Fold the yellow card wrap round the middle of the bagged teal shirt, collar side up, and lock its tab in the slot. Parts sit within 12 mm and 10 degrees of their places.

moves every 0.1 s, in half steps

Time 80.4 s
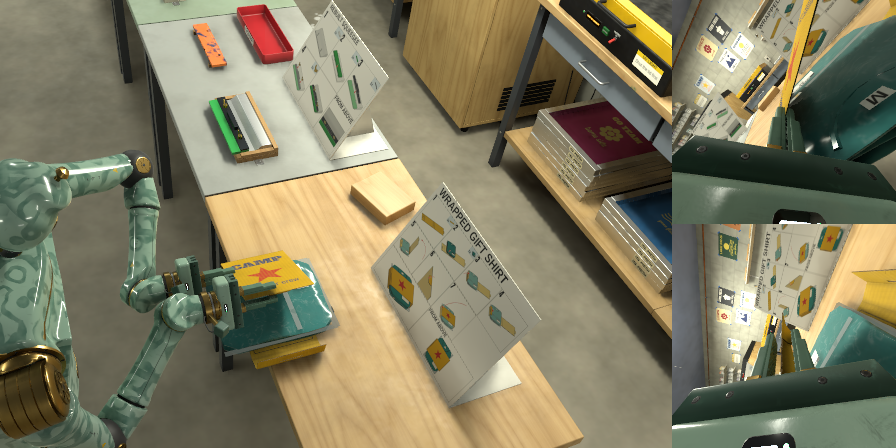C546 R497818502593500537518587455021e417848422 L472837531592499538518589457000e409796568

hold
hold
R497496495
R498494487
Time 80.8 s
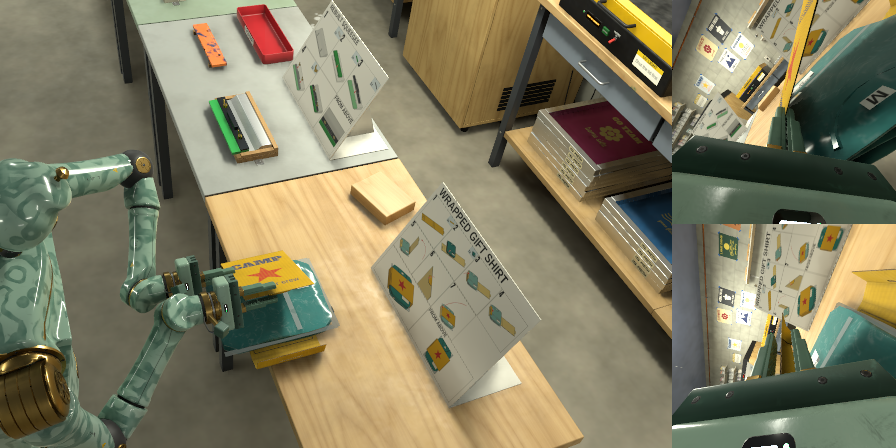C546 R497818501593500537518588455021e417848422 L472837531592499538518588457000e409796568

R498488476
R494484466
R488484460 L498498499494500498500
R478488452 L497494503487500496500
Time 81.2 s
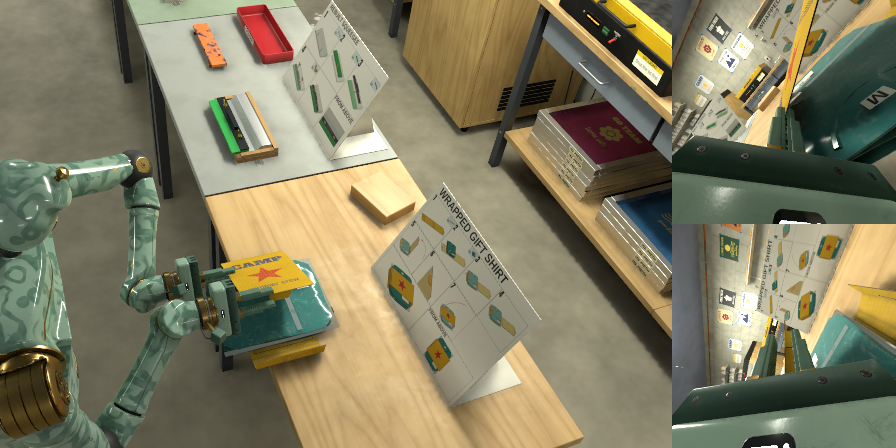C546 R495815495593500537518588455021e416849417 L472837531592499538519588456000e409796568

R462492445 L493488508472500490500
R447498438 L491480514457500483500
R446512440503500499500 L489478521448500480500
R455530447506500500500 L487478525446500480500
